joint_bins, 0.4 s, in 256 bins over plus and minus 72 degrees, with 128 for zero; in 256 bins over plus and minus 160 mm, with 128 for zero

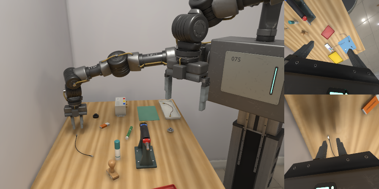R joints 82 54 -115 28 -70 25 13, 484 -709 60, 0 1 -100, -83 55 1, 30. L joints 138 -12 -115 87 -55 49 -166, 451 -73 387, 0 0 -100, 0 100 0, 110. Torso joints 762. Base. Camera 964 261 635, -66 -66 -36, -71 71 0

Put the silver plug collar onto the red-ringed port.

124 121 106 119 142 151 140 70 128 128 128 128 128 128 128 255 128 128 128 128
